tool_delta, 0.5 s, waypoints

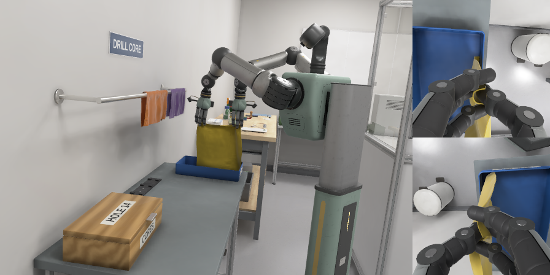R 192 262 1973, 1 99 11, -19 11 -98, 0, tips 0 -4 144, 23 -6 143, 0 9 150, -23 -4 143. L -12 269 2012, -11 99 12, 20 -10 97, 0, tips 0 3 144, 23 6 143, 0 -11 149, -23 5 143. Base. Camera 534, 1 17 98, 100 -7 0

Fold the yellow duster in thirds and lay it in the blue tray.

R500500500t500510495i500500500m500484493r500500500 L500500500500500500501t500489494i500500500m500514494r500500500 B500500500
